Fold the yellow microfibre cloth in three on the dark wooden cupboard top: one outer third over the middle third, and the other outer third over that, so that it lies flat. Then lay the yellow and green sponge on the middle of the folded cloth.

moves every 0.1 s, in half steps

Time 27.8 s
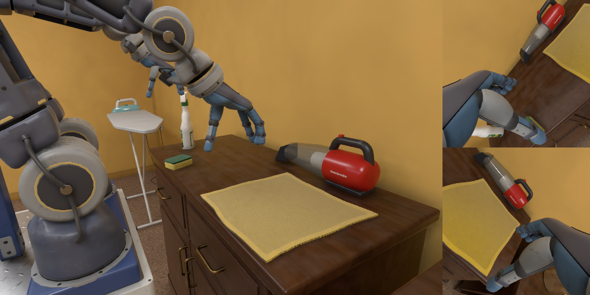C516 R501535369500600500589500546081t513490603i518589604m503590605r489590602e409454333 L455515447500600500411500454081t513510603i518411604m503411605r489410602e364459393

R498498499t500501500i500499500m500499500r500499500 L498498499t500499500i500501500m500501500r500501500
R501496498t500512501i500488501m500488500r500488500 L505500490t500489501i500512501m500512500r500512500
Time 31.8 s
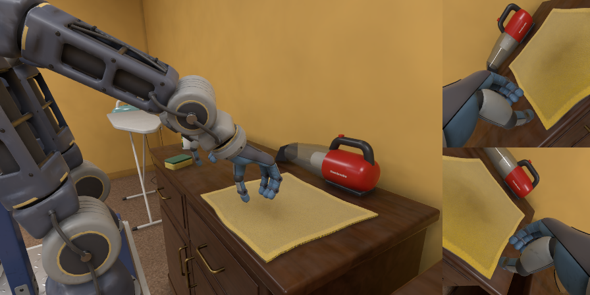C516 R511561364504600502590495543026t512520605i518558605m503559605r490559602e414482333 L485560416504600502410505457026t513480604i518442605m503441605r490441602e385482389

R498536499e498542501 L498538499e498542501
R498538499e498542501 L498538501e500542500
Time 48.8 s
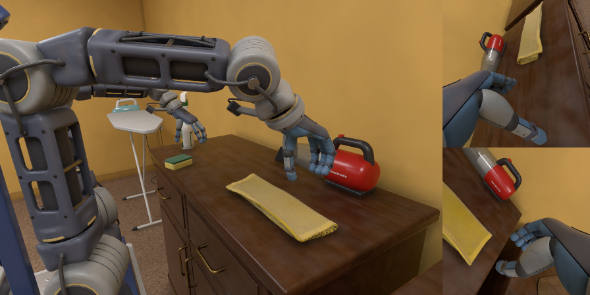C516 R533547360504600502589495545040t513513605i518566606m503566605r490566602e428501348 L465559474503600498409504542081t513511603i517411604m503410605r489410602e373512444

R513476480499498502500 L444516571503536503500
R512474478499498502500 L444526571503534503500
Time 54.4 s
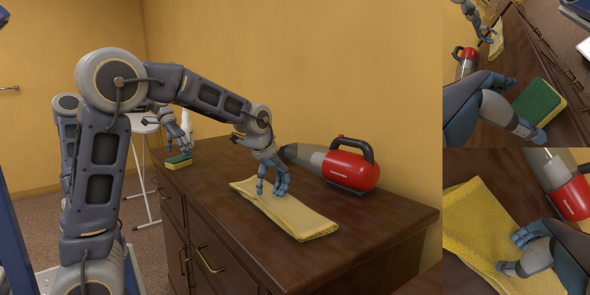C516 R526583412478597489587525543040t513513605i518566606m503565605r490566602e452503359 L450576494501600500429500570081t513511603i517411604m503410605r489410602e369527466

R507496502
R507484502
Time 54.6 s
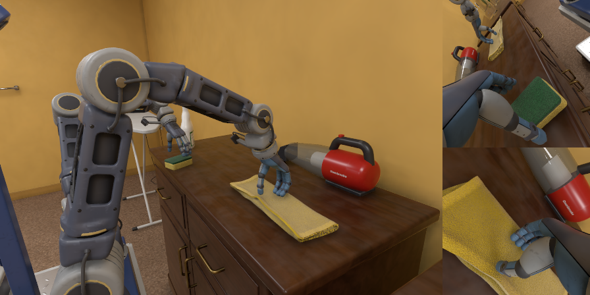C516 R527582413478597489587525543040t513513605i518566606m503566605r490566602e453504360 L450576494501600500429500570081t513511603i517411604m503410605r489410602e369527466

R503468497
R502454491501502498500
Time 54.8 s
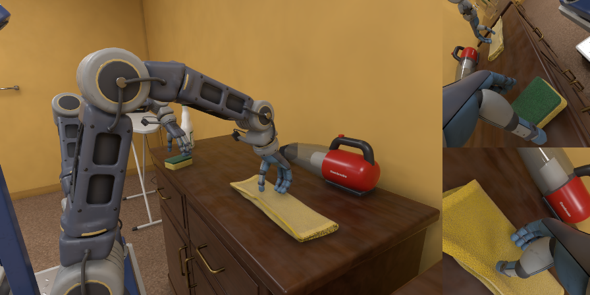C516 R527579413478597489587525543040t513513605i518566606m503566605r490566602e452504360 L450576494501600500429500570081t513511603i517411604m503410605r489410602e369527466

R500446485503502495500
R499450484503500495500
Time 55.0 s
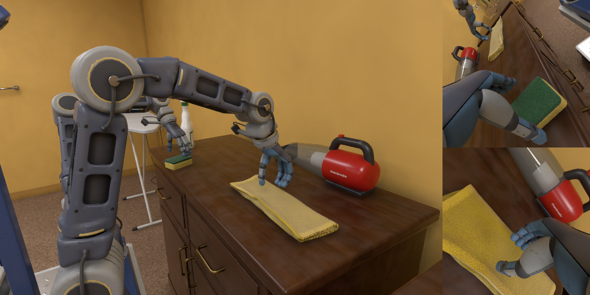C516 R527574411479597490588523542040t513513605i518566606m503566605r490566602e450503358 L450575494501600500429500570081t513511603i517411604m503410605r489410602e369527466

R499460484501498496500
R500478487
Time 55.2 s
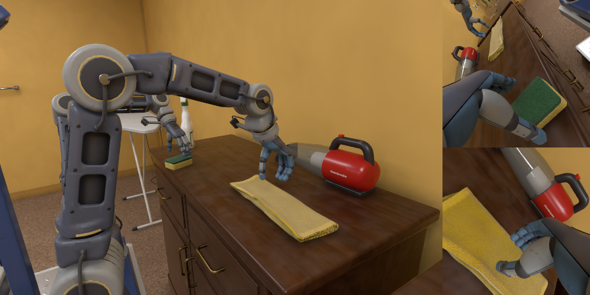C516 R527570410481598491588521543040t513513605i518566606m503566605r490566602e448502357 L450575494501600500429500570081t513511603i517411604m503410605r489410602e369527466

hold
hold
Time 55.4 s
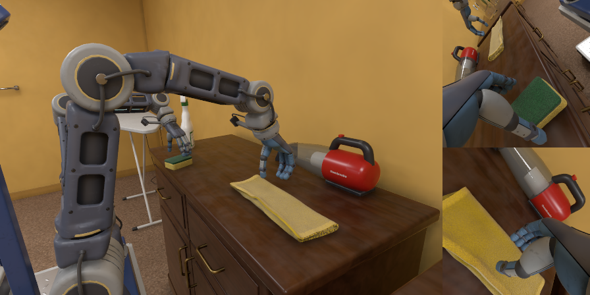C516 R528569409481598490588521543040t513513605i518566606m503566605r490566602e447502357 L450576494500600500429500570081t513511603i517411604m503410605r489410602e369527466

R498498501
R499494496502500499500
R503478474503500497500 L499502498
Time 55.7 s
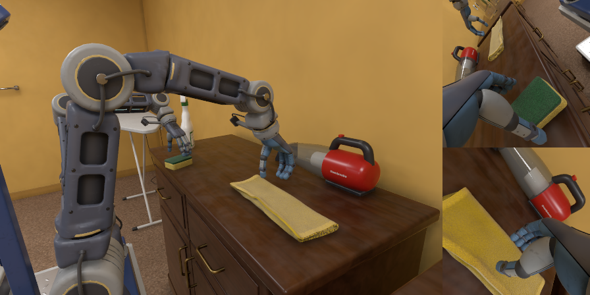C516 R528569409481598491588521543040t513513605i518566606m503566605r490566602e447502357 L450576494501600500429500570081t513511603i517411604m503410605r489410602e369527466

R510462449502500493500 L501506496
R513452431504500493500 L501510496
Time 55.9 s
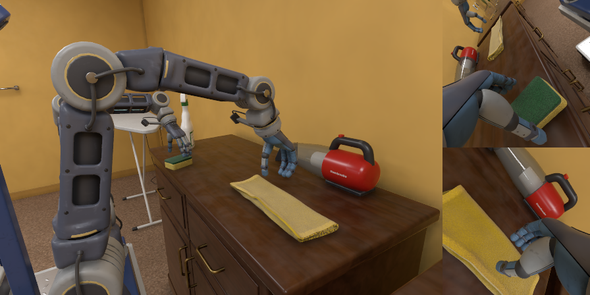C516 R529565404484598492588518543040t513513605i518566606m503566605r490566602e444502355 L450576494501600500429500570081t513511603i517411604m503410605r489410602e369528466

R516448420504500493500 L501512496
R516450414503500491500 L501512496
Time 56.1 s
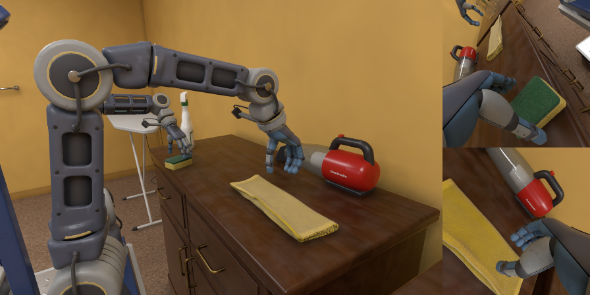C516 R531559396486599494589515543040t513513605i518566606m503566605r490566602e441501353 L450578493500600500429500570081t513511603i517411604m503410605r489410602e369528466

R516454412503500491500 L501512496
R515456410504498493500 L501512496
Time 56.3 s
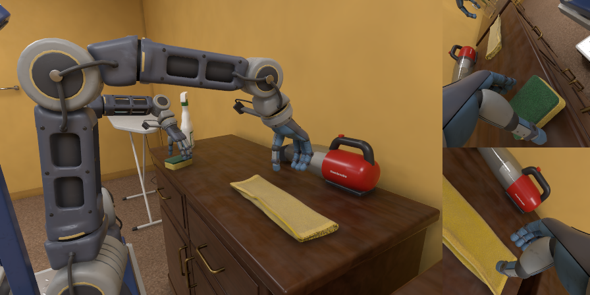C516 R533555387490599495589511544040t513513605i518566606m503566605r490566602e438501352 L450579493501600500429500570081t513511603i517411604m503410605r489410602e369528466

R515458410504498493500 L501514496
R514462408503498491500 L499514498
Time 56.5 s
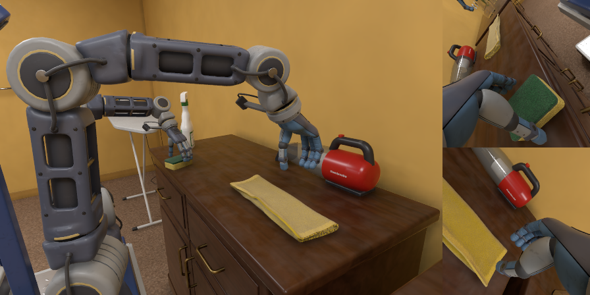C516 R535550378492600496589508545040t513513605i518566606m503566605r490566602e436501351 L451581493500600500429500570081t513511603i517411604m503410605r489410602e368529467

R512466409503498491500 L499512498
R510468416504500493500 L499512498
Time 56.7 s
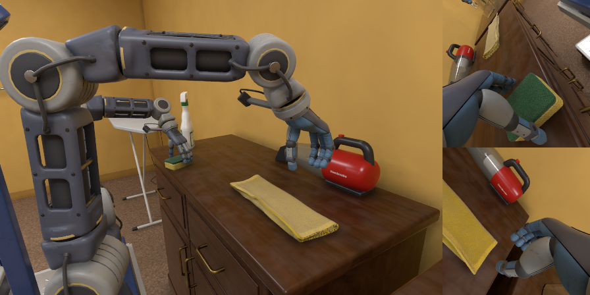C516 R536547368496600498589505545040t513513605i518566606m503566605r490566602e435501350 L451582493501600500429500570081t513511603i517411604m503410605r489410602e368529467

R509472426505500494500 L498510499
R508480441503498495500 L498508499
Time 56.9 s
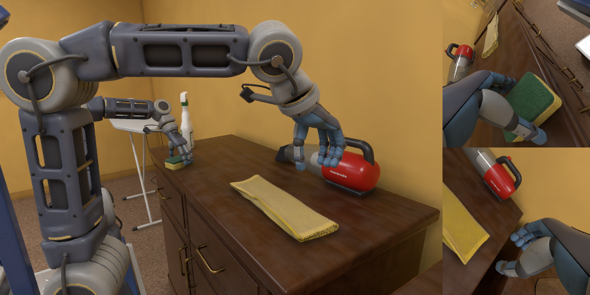C516 R537544360498600499589502545040t513513605i518566606m503566605r490566602e436501349 L451584493500600500429500570081t513511603i517411604m503410605r489410602e368530468

R505486455501498496500 L498506499
R503492474
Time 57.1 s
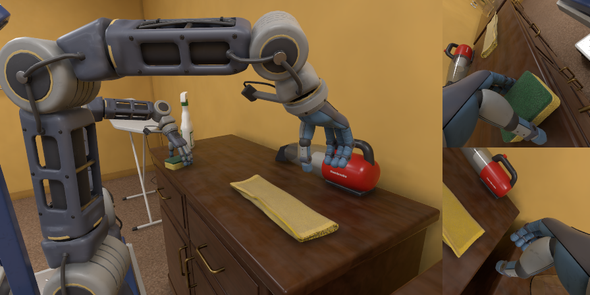C516 R538542355500600500589500546040t513513605i518566606m503566605r490566602e436501348 L451585493500600500429500570081t513511603i517411604m503410605r489410602e368530468

hold
hold
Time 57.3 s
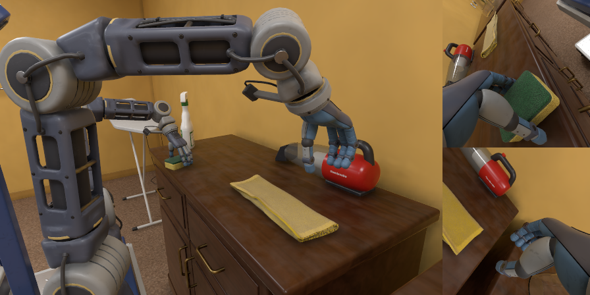C516 R539542354500600500589500546040t513513605i518566606m503566605r490566602e436501348 L451585493500600500429500570081t513511603i517411604m503410605r489410602e368530468

hold
Lt499484501i500512501m500512500r500512500
hold
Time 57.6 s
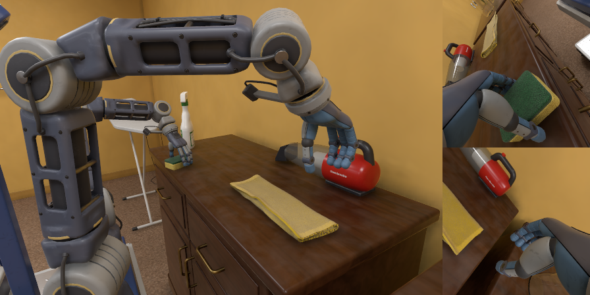C516 R539542354500600500589500546040t513513605i518566606m503566605r490566602e436501348 L451585493501600500429500570075t513504605i517417606m503416605r489416603e368530468

Lt500485500i500513500m500512500r500511500
Lt500496500i500504500m500510500r500510500
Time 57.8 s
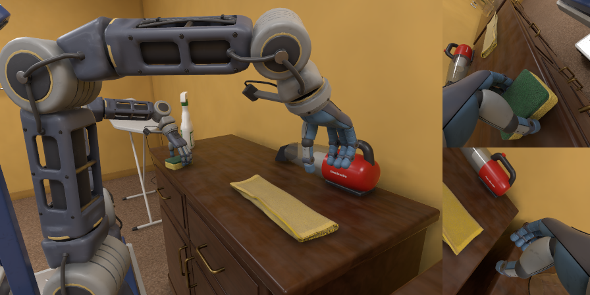C516 R539542354500600500589500546040t513513605i518566606m503566605r490566602e436501348 L451585493501600500429500570061t513496604i517423605m503422605r489422602e368530468

Lt500496500i500505500m500505500r500505500
Li500505500m500505500r500505500
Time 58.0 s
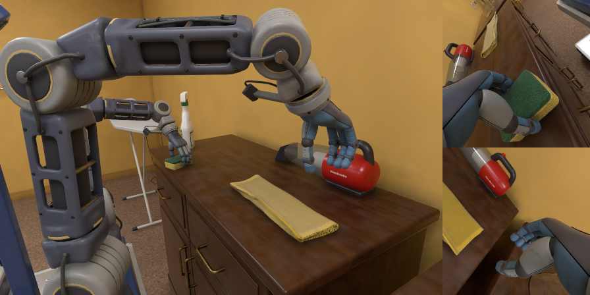C516 R539542354500600500589500546040t513513605i518566606m503566605r490566602e436501348 L451585493501600500429500570059t513497604i517425605m503426605r489426602e368530468

Lt500494500i500502500m500499500r500504500
Lt500490500i500503500m500501500r500504500
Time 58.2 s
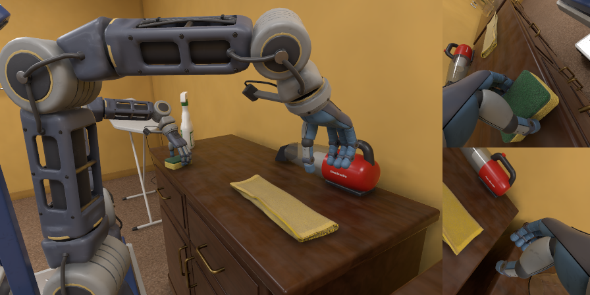C516 R539542354500600500589500546040t513513605i518566606m503566605r490566602e436501348 L451585493501600500429500570057t513496604i517426605m503426605r489427602e368530468

L499486498r500504500
L499466498
